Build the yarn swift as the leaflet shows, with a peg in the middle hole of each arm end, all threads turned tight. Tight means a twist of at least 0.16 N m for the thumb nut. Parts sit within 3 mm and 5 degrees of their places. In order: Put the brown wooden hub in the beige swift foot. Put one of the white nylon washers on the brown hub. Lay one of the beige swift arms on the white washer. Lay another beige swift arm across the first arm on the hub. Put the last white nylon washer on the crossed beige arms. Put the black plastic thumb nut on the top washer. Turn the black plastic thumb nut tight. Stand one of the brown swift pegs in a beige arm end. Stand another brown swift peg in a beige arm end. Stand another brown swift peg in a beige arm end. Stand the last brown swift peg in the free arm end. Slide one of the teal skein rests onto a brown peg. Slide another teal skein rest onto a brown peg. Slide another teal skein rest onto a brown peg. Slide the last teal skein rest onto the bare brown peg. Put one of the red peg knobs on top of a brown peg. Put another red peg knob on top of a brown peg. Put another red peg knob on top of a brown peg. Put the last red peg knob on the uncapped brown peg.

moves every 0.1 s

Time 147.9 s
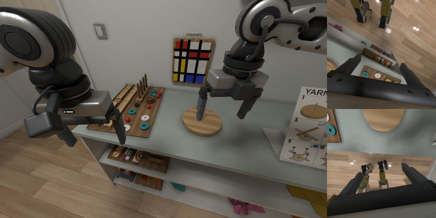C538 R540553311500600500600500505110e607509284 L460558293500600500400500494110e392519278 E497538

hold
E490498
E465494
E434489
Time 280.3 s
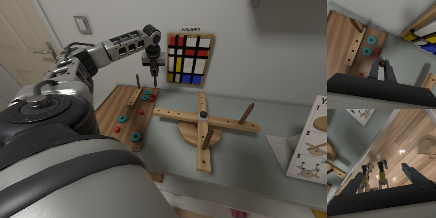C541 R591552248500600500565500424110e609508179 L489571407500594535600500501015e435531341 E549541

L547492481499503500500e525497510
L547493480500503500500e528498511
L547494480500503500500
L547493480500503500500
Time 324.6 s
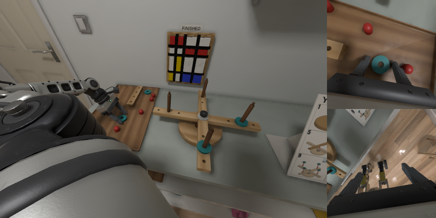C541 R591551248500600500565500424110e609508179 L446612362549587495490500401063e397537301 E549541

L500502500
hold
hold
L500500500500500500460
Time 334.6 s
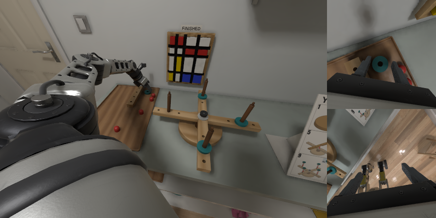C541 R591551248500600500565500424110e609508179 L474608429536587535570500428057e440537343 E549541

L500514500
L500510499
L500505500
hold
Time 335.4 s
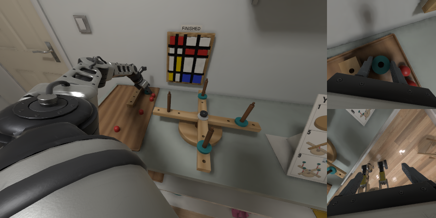C541 R591551248500600500565500424110e609508179 L474613429536587535570500429049e442539343 E549541

L500500500500500500490
L500499500500500500490
L500494500
L500487499
L502478495500502500500
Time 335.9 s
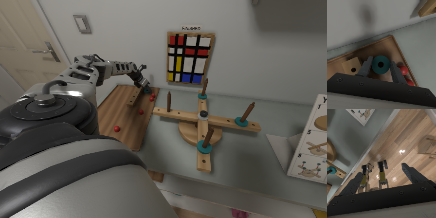C541 R591551248500600500565500424110e609508179 L474609429536587535570500429049e440538343 E549541

L505471489500505500500
L508468483499510500500
L511468477499514500500
L514469473500517499500
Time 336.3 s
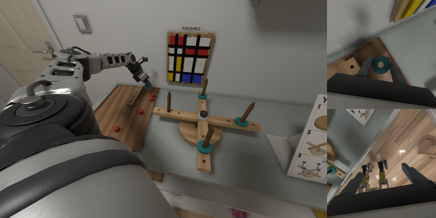C541 R591551248500600500565500424110e609508179 L478595420541587529557500418049e431532339 E549541

L515470470500518499500
L516472467499518500500
L517474466499518500500
L517475466500518500500
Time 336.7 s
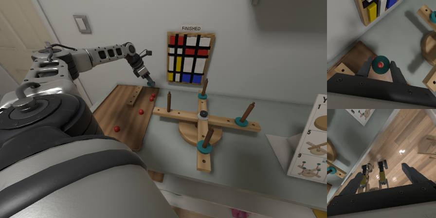C541 R591551248500600500565500424110e609508179 L485582406547587517533500405049e424530335 E549541

L516477465500518500500
L516477464499518500500
L517478464499518500500
L517479464499518499500
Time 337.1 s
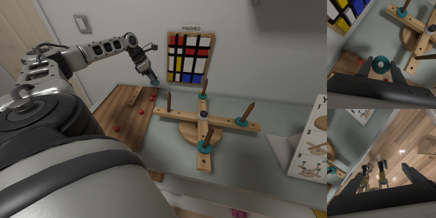C541 R591551248500600500565500424110e609508179 L492572390550587503506500400049e420530332 E549541

L516479463499517499500
L516480463500517500500
L517480463500517500500
L517480464499515500500
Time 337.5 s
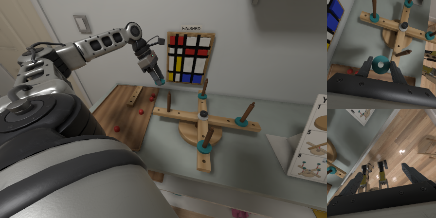C541 R591551248500600500565500424110e609508179 L499563373549587490480500402049e419529332 E549541

L516482466499510500500
L512487475500505500500
L507492485
L503496493
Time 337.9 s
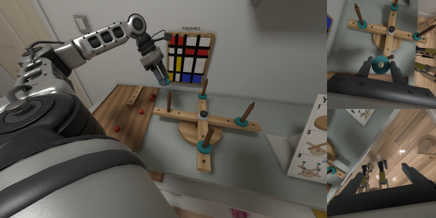C541 R590551248500600500565500424110e609508179 L504558364548587487473500404049e420529332 E549541

L501499498
hold
hold
hold
L502501496
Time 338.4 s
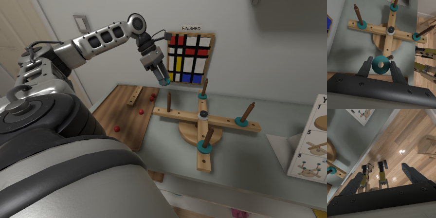C541 R591551248500600500565500424110e609508179 L504558363548587487474500404049e420529332 E549541

L504501492
L506501488
L507502485
L508503484
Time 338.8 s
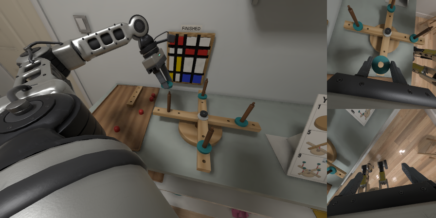C541 R591551248500600500565500424110e609508179 L506559359548587487474500404049e419529331 E549541

L507504486
L505504489
L504504492
L502505495
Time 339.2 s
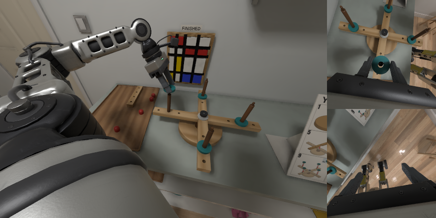C541 R591551248500600500565500424110e609508179 L509561353548587487474500404049e419529331 E549541

L501506498
L500507499
L500510500
L500512500
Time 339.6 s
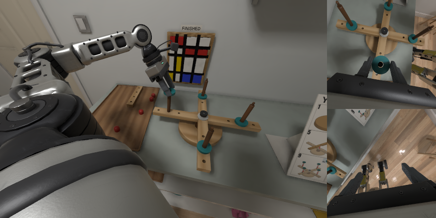C541 R591551248500600500565500424110e609508179 L509565353548587487474500404049e418529331 E549541

L500513500
L500516500
L500520500
L500523500
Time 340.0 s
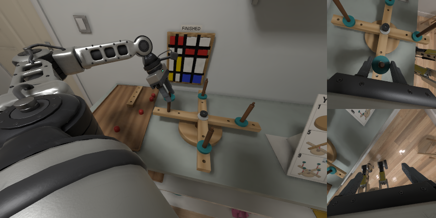C541 R591551248500600500565500424110e609508179 L509573353548587487474500404049e417529330 E549541

L500526500
L500527500
L500526500
L500521500
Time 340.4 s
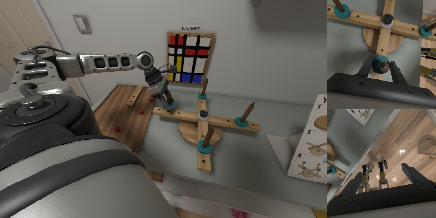C541 R591551248500600500565500424110e609508179 L509584353548587487473500404049e417530330 E549541

L500516500
L500512500
L500509500
L500507500
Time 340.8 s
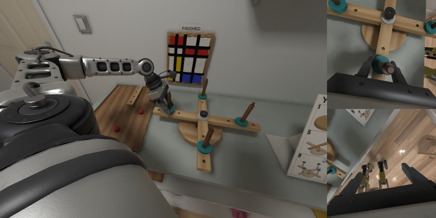C541 R591551248500600500565500424110e609508179 L509589353548587487473500404049e418530330 E549541

L500507500
hold
hold
hold
L500500500500500500514
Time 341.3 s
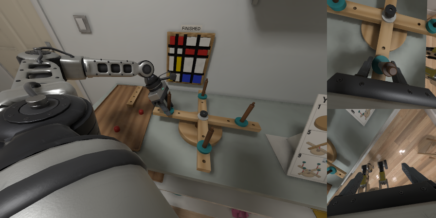C541 R591551248500600500565500424110e609508179 L509590353548587487473500404049e418530331 E549541

hold
hold
hold
L500497500
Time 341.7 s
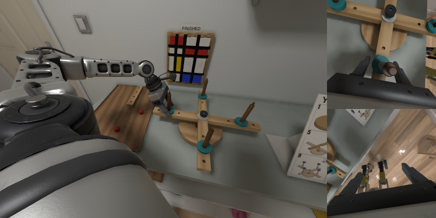C541 R591551248500600500565500424110e609508179 L509590353548587487473500404063e418530331 E549541

L500490500
L496484502500501500500
L490479505500502501500
L480483511500504502500
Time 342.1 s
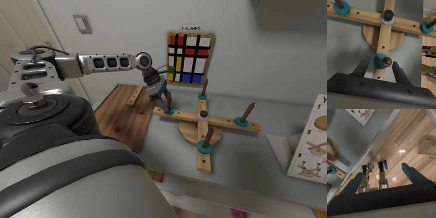C541 R591551248500600500565500424110e609508179 L506583354547587486471500404063e417530329 E549541

L468493517501508504500
L459504520502511505479
L455512522502511505500e493501494
L455519523502512505500e496502497
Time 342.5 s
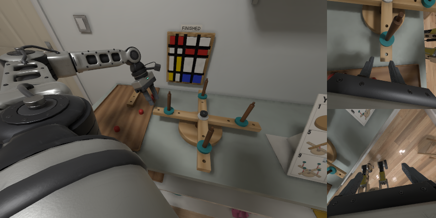C541 R591551248500600500565500424110e609508179 L488585364538590482457500410042e413529326 E549541

L455522523503512506500e499501500
L459526521503511506500e500500501
L465530518503510504500e502501503
L475528513502507503500e503501504
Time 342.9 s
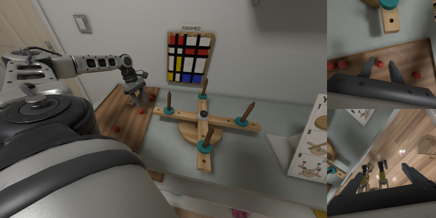C541 R591551248500600500565500424110e609508179 L471597372529593480443500418042e414529327 E549541

L487521506e503501504
L496512502e502500503
L500505500e500500501
Le500500501
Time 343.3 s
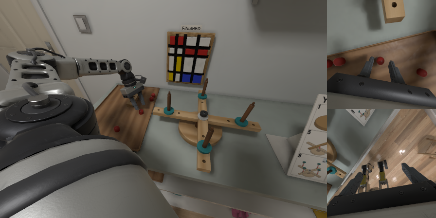C541 R590551248500600500565500424110e609508179 L469602373528594480442500419042e415530328 E549541

hold
hold
L500505500
L500511500
L500516500
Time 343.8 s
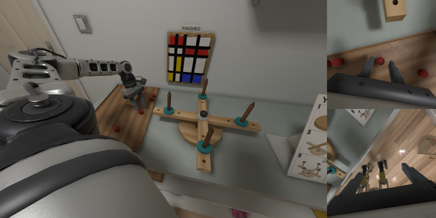C541 R591551248500600500565500424110e609508179 L469604373528594480442500419042e415530328 E549541

L500518501
L500516501
L500513500
L500507500
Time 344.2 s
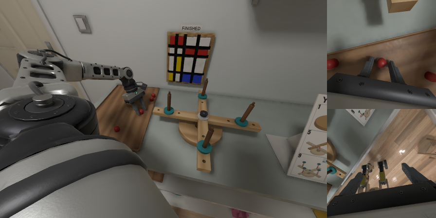C541 R591551248500600500565500424110e609508179 L469611373528594480442500419042e417531330 E549541

L500504500
hold
hold
L500500500500501500460
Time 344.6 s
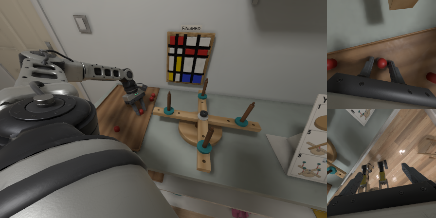C541 R591551248500600500565500424110e609508179 L469612374528594480442500418042e417531330 E549541

L500500500500501500460
L500500500500500500460
hold
L500498499
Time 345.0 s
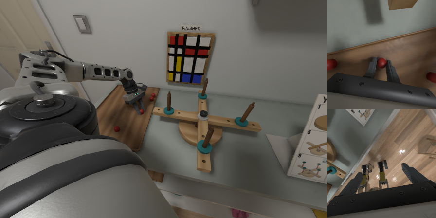C541 R591551248500600500565500424110e609508179 L469612373528594480442500419027e418531330 E549541

L500493500
L500486500
L501474500
L503463500
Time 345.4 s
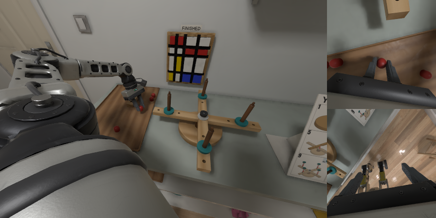C541 R590551248500600500565500424110e609508179 L470604373528594480442500419027e416530328 E549541

L507455500
L511451500500500500500
L517453499
L522458499
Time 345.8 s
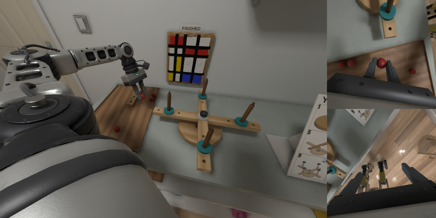C541 R591551248500600500565500424110e609508179 L476583373528594480442500419027e415529327 E549541

L527465499
L532470499
L537476499
L541482499
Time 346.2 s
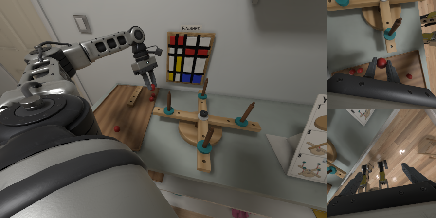C541 R591551248500600500565500424110e609508179 L490571373528594480442500419027e422529334 E549541

L546487498e529497519
Re500497500 L550491497e532495519
L552493494e534495517
L552494491e534497514
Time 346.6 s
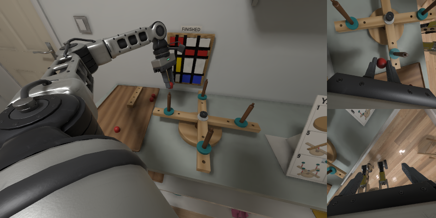C541 R591552248500600500565500424110e609508179 L512568370527594480442500419027e436529342 E549541

L551494487e535497513
L550494484e534495510
L549494481
L548493480
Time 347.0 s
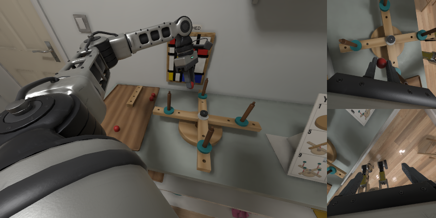C541 R591551248500600500565500424110e609507179 L535563363527594480442500419027e452525347 E549541

L547494478
L547494476
L546494475
L546494475
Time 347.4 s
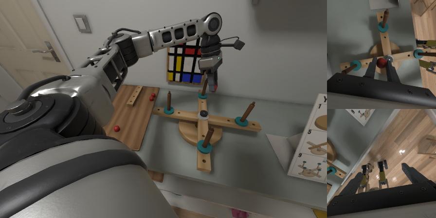C541 R591551248500600500565500424110e609507179 L555561352527594480442500419027e469524348 E549541

L545494473
L544494472e539492493
L541494474e537491491
L536495476
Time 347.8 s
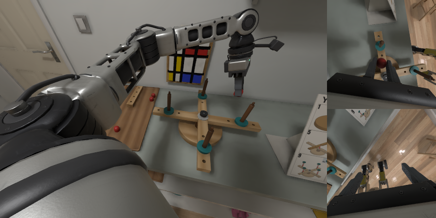C541 R590551248500600500565500424110e609508179 L574559340527594480442500419027e486521345 E549541

L526497482
L516497489
L507499496
L502500499
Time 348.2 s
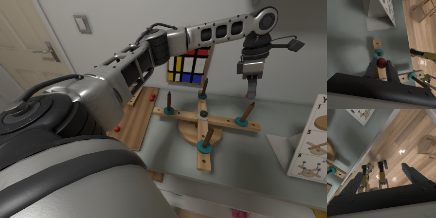C541 R590551248500600500565500424110e609508179 L580558336528594480442500419027e494520342 E549541

hold
hold
L503501499
L506501499
L508502498
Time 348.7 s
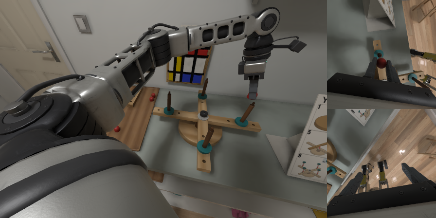C541 R591551248500600500565500424110e609508179 L582558335528594480442500419027e496520341 E549541

L509503497
L509504497
L507504498
L504504499
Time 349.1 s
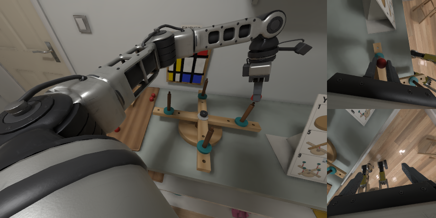C541 R591551248500600500565500424110e609508179 L585560334528594480442500419027e499521340 E549541

L502505500
L501506500
L500508500
L500508500
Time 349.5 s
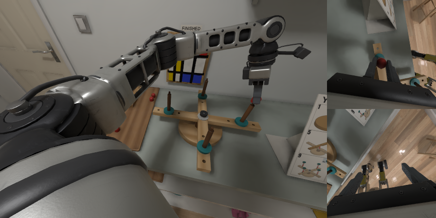C541 R591551248500600500565500424110e609508179 L586562334528594480442500419027e499522340 E549541

L500507501
L500506500
L500505500
L500503500
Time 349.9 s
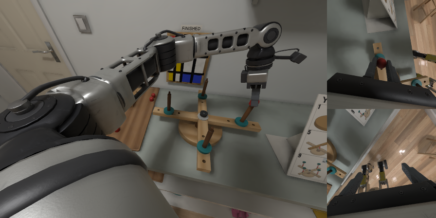C541 R591551248500600500565500424110e609508179 L586565334528594480442500419027e499524340 E549541

hold
hold
hold
L500500500500500500515
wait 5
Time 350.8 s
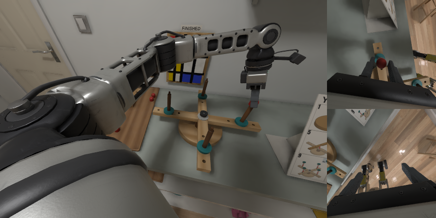C541 R591551248500600500565500424110e609508179 L586566334528594480442500419042e499524340 E549541

hold
hold
L500496500
L500491500
L499485500
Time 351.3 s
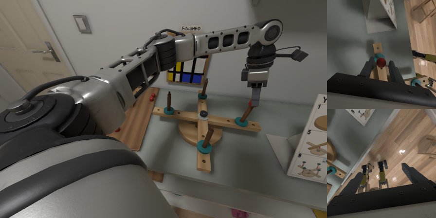C541 R591551248500600500565500424110e609508179 L586563334528594480442500419042e499523340 E549541

L498480501
L493482505
L484487511500499500500e484493506
L473495518500496500500e472496511
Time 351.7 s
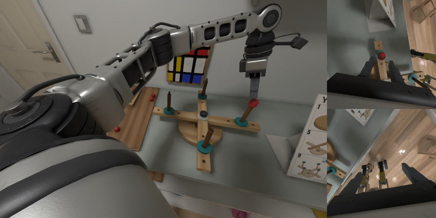C541 R590551248500600500565500424110e608508179 L580556338528594481443500418042e496520341 E549541

L464502523499492499500e461501514
L460507527499489499500
L459510528499487499500
L459513528499486498500
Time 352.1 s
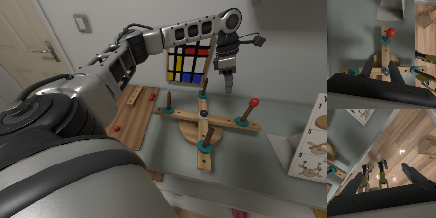C541 R591550248500600500565500424110e609507179 L565558348532593484456500410042e477521347 E549541

L459514528499485498500
L459515528499485499500
L459516528500486499500
L460517528500486499500e459504495
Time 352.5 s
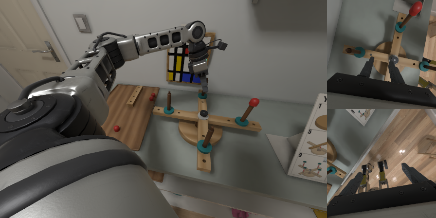C541 R591550248500600500565500424110e608507179 L545566362538592492480500402042e457526347 E549541

L460517528499485498500
L460517528500485498500
L459518528500486499500
L459518528500486499500
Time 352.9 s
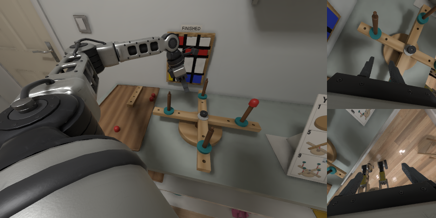C541 R591551248500600500565500424110e609508179 L527574375542591501502500400042e441529344 E549541

L460518528500485498500
L460519528500485498500
L460519528501486499500
L460520527501486499500
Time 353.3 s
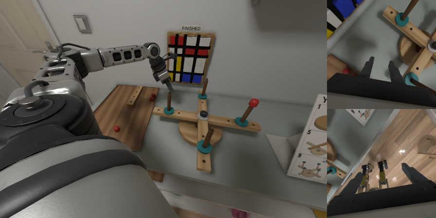C541 R591551248500600500565500424110e609508179 L511581386543590510522500402042e429531338 E549541

L460520527501485498500
L460521528501486498500
L460523527500486499500
L463525525500488499500
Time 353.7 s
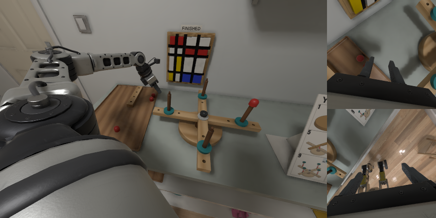C541 R591551248500600500565500424110e609508179 L492592399541589520545500411042e423531334 E549541

L468525521501493499500
L476523516501496500500
L486518509
L495511503
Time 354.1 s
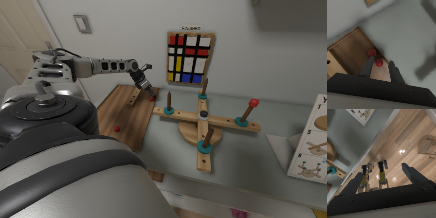C541 R591551248500600500565500424110e609508179 L483601405541588523549500413042e423532334 E549541

L499504501
hold
L500500500
hold
L500503500
L500508500
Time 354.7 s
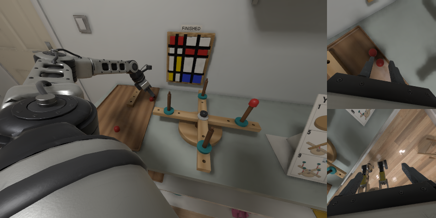C541 R591551248500600500565500424110e609508179 L482602405541588523549500413042e423532334 E549541

L500513500
L500517500
L500517500
L500515500
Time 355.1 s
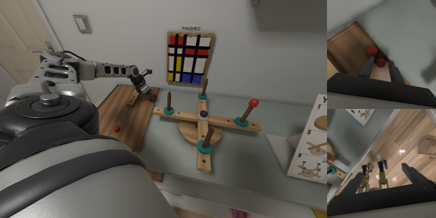C541 R591551248500600500565500424110e609508179 L482609405541588523549500413042e425533336 E549541

L500510500
L500505500
L500502500
hold
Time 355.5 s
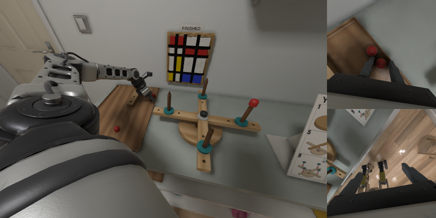C541 R591551248500600500565500424110e609508179 L483612405541588523549500413042e426534336 E549541

hold
L500500500500500500460
L500500500500500500460
L500500500500500500466
